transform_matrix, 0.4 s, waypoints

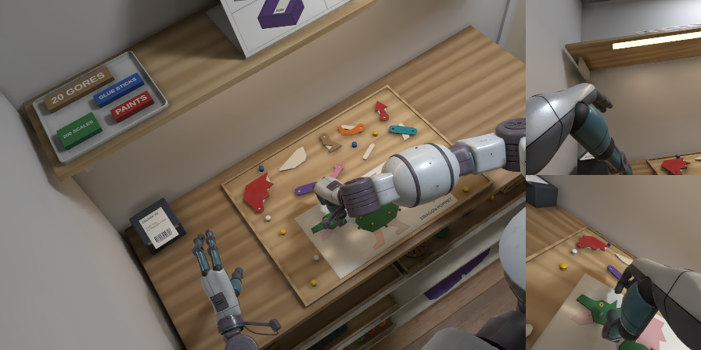R 609 -60 41, 1 -1 -100, 98 -22 1, 22, tips 24 28 134, 25 88 136, 9 54 93. L 660 268 171, 74 -54 -40, -52 -9 -85, 119, tips 22 14 152, 30 -130 154, 6 -130 154. Base. Camera 26 432 1402, 50 -27 -83, -65 -74 -16
right matrix: 0.217 0.976 0.007 0.609 0.976 -0.217 -0.007 -0.060 -0.005 0.009 -1.000 0.041; gripper: 0.022; thumb: 0.024 0.028 0.134; index: 0.025 0.088 0.136; middle: 0.009 0.054 0.093
left matrix: -0.421 -0.523 0.741 0.660 -0.837 -0.092 -0.540 0.268 0.351 -0.847 -0.399 0.171; gripper: 0.119; thumb: 0.022 0.014 0.152; index: 0.030 -0.130 0.154; middle: 0.006 -0.130 0.154
base: 0.000 0.000 0.000

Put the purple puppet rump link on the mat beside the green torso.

right matrix: 0.436 0.900 -0.015 0.688 0.898 -0.436 -0.052 -0.084 -0.054 0.009 -0.999 0.051; gripper: 0.017; thumb: 0.024 0.032 0.134; index: 0.025 0.085 0.136
left matrix: -0.413 -0.527 0.743 0.660 -0.840 -0.095 -0.534 0.268 0.352 -0.845 -0.403 0.170
base: 0.000 0.001 0.000
